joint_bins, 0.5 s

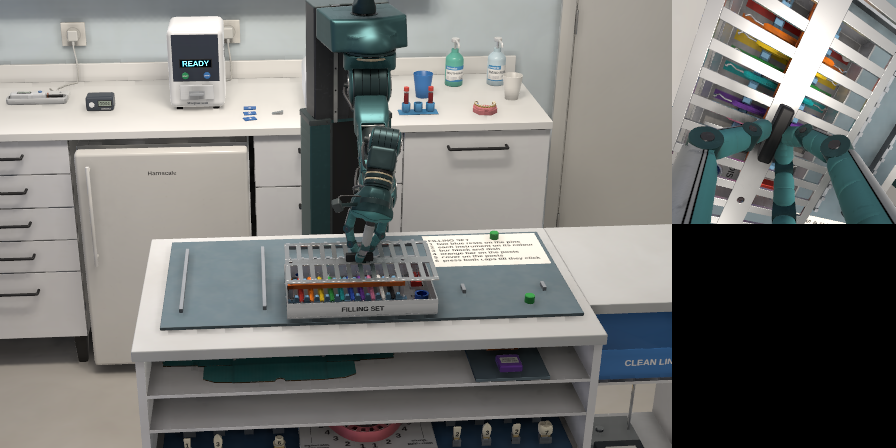R joints 14 55 87 -12 -106 170, 591 -188 113, -12 -20 -97, -96 29 6, 5, tips 0 -21 151, 4 2 151, -6 3 151. Torso joints 551. Base. Camera 2624 -856 1139, -87 26 -41, 29 96 0

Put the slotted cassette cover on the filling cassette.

128 129 128 128 127 128 60 128 128 128 128 128 128 128 128 128 110 128 128 128
